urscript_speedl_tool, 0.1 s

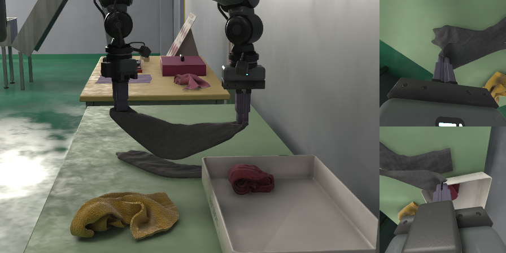R 124 316 1368, 0 100 0, 100 0 6, 3. L -178 316 1510, 0 100 0, 59 0 -81, 2. Base. Camera 1260, 0 24 97, 100 0 0

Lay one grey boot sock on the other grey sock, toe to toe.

speedl(in_tool([-0.159, -0.072, 0.028, -0.01, 0.00, -0.10]), a=5) # right
rq_move(240) # right
speedl(in_tool([-0.168, 0.085, 0.024, -0.01, 0.01, -0.06]), a=5) # left
rq_move(255) # left
set_base([0.000, 0.000, 0.00])
